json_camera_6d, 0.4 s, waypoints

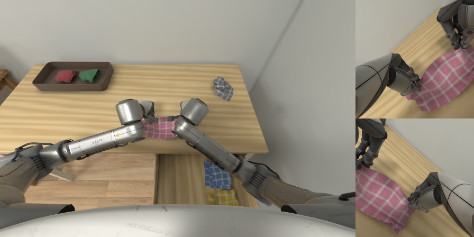R 35 2 743, 0 56 83, -7 -82 56, 0, tips 17 41 136, 26 54 136, 6 54 137, -11 52 132. L -133 3 740, 0 56 83, -15 82 -55, 0, tips 16 -39 135, 25 -54 136, 7 -53 137, -11 -51 131. Base. Head 0 56. Camera 1519, 0 -56 -83
{"right": {"position": [0.035, 0.002, 0.743], "rotation": [-0.997, 0.060, -0.041, -0.073, -0.824, 0.562], "gripper": 0.000, "thumb": [0.017, 0.041, 0.136], "index": [0.026, 0.054, 0.136], "middle": [0.006, 0.054, 0.137], "ring": [-0.011, 0.052, 0.132]}, "left": {"position": [-0.133, 0.003, 0.740], "rotation": [0.989, 0.126, -0.082, -0.151, 0.821, -0.550], "gripper": 0.000, "thumb": [0.016, -0.039, 0.135], "index": [0.025, -0.054, 0.136], "middle": [0.007, -0.053, 0.137], "ring": [-0.011, -0.051, 0.131]}, "base": [0.000, 0.000, 0.000], "head": [0.001, 0.976]}

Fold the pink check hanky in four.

{"right": {"position": [0.036, -0.004, 0.716], "rotation": [-0.996, 0.075, -0.050, -0.090, -0.823, 0.561], "gripper": 0.000, "thumb": [0.019, 0.061, 0.130], "index": [0.023, 0.043, 0.131], "middle": [0.006, 0.049, 0.134], "ring": [-0.011, 0.051, 0.132]}, "left": {"position": [-0.133, -0.004, 0.713], "rotation": [0.989, 0.126, -0.082, -0.150, 0.820, -0.552], "gripper": 0.000, "thumb": [0.018, -0.058, 0.129], "index": [0.023, -0.046, 0.133], "middle": [0.006, -0.047, 0.134], "ring": [-0.011, -0.052, 0.131]}, "base": [0.000, -0.001, 0.000], "head": [0.001, 0.976]}
